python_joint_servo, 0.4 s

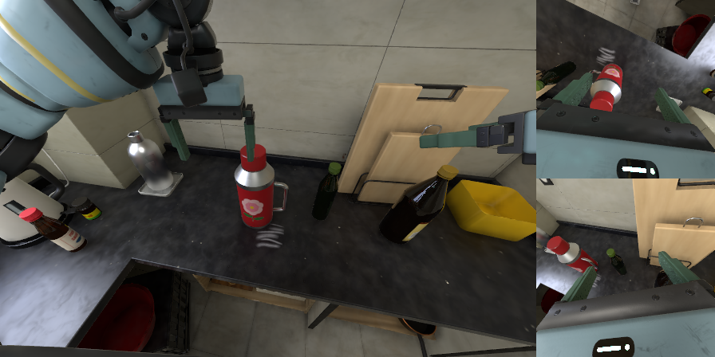R joints 28 111 17 132 89 -42 -143, 479 -303 414, 76 29 -58, 35 -94 0, 109. L joints 126 26 -68 98 -76 114 -102, 454 108 383, 0 0 -100, -2 100 0, 110. Torso joints 417. Base. Head 3 43. Camera 191 4 569, 73 3 -68, 5 -100 0
right.servo_j([0.496, 1.930, 0.304, 2.299, 1.557, -0.735, -2.493])
right.gripper.move(0.109)
left.servo_j([2.204, 0.452, -1.192, 1.716, -1.318, 1.992, -1.774])
left.gripper.move(0.110)
torso.move(0.417)
base.move(0.000, 0.000, 0.000)
head.move(0.046, 0.752)

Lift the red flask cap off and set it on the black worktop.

right.servo_j([0.483, 1.702, 0.130, 2.370, 1.187, -0.697, -2.427])
right.gripper.move(0.069)
left.servo_j([2.357, 0.400, -1.499, 1.510, -1.262, 1.780, -1.485])
left.gripper.move(0.099)
head.move(0.044, 0.751)
